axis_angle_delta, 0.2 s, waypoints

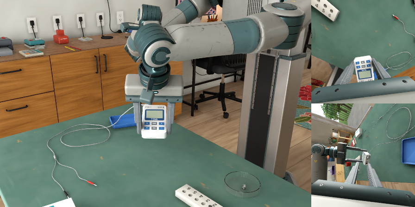R 673 113 184, 45 69 -57, -32 -48 -82, 32. L 753 221 85, -23 -33 -92, 79 -62 2, 64. Camera 1186 803 444, -56 -74 -37, -80 60 -1

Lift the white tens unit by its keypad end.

right position: 1.0 1.0 -0.9; rotation: 0.36 -0.72 -0.60 0.3
left position: -2.5 -0.2 2.1; rotation: -0.70 0.62 0.34 11.6; gripper: 5.0
